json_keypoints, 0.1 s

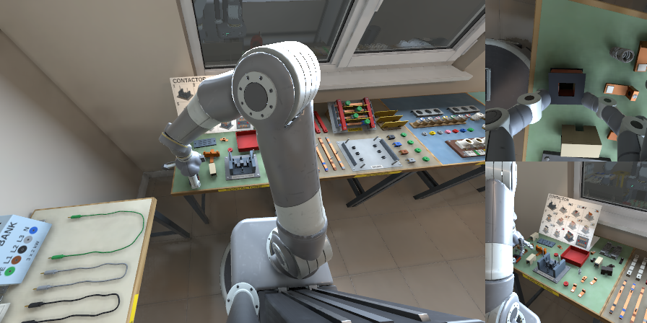R 390 347 32, 2 0 -100, 98 20 2, 39, tips 0 -32 175, 30 108 169, 0 30 177, -30 108 170. Base. Head -3 56. Camera 11 153 703, 56 -3 -83, -6 -100 0
{"arm": {"points": [387.2, 347.0, 151.5, 360.8, 341.4, 30.9, 418.6, 353.2, 32.1], "thumb": [0.0, -32.2, 175.1], "index": [30.3, 107.9, 169.3], "middle": [0.0, 30.1, 177.3], "ring": [-30.3, 107.9, 169.8]}, "base": [0.0, 0.0, 0.000], "head": [-0.060, 0.974]}

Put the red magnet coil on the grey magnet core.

{"arm": {"points": [387.3, 347.1, 167.4, 367.9, 343.0, 46.9, 411.6, 351.9, 47.8], "thumb": [0.0, -5.6, 165.4], "index": [30.3, 99.9, 174.3], "middle": [0.0, -10.7, 159.4], "ring": [-30.3, 100.9, 173.8]}}
